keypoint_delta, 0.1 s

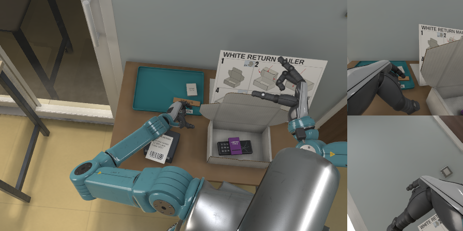R 292 664 454, -77 7 64, 60 -29 75, 72, tips 15 -12 123, 15 105 124, 6 44 75. L 132 1100 549, 72 69 4, 7 -1 -100, 49, tips 15 -3 124, 15 -91 125, 6 -44 75. Base. Camera 1997, 5 89 45, 100 -6 0

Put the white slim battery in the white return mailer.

R500500500503498503497501496t500500500i500500500m500500500 L492514553504496496503496505t500500500i500500500m500500500 B500500500
